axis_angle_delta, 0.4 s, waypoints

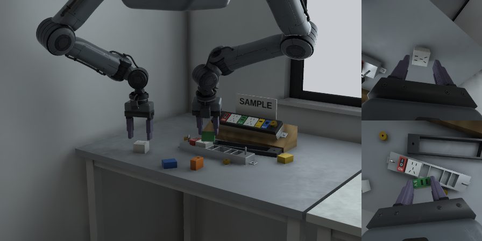R 255 112 96, 27 17 -95, 56 -83 1, 44. L 128 327 60, 0 0 -100, -48 88 0, 61. Base. Camera -1069 -1120 611, 67 69 -26, 72 -70 -1

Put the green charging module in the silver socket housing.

right position: 1.7 0.0 0.0; rotation: 0.28 -0.21 0.94 32.7; gripper: 3.4
left position: 0.0 0.0 0.0; rotation: 0.81 0.58 -0.04 0.1
base: 0.0 0.0 0.0
